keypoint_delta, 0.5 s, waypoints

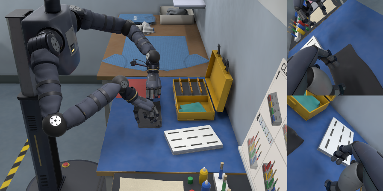R -4 829 1282, 0 100 0, 99 0 12, 43, tips 15 18 124, 24 76 125, 6 76 126, -10 40 66, -22 39 60. L 22 861 1522, 0 100 -3, 2 3 100, 40, tips 15 -19 124, 24 -74 125, 6 -74 125, -10 -40 66, -21 -39 59. Base. Camera 946, -1 48 88, 100 1 0

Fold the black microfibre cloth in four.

R500500500t500500500i500500500m500500500r500500500l500500500 L503539499500501504502501495t500500500i500500500m500500500r500500500l500500500 B500500500
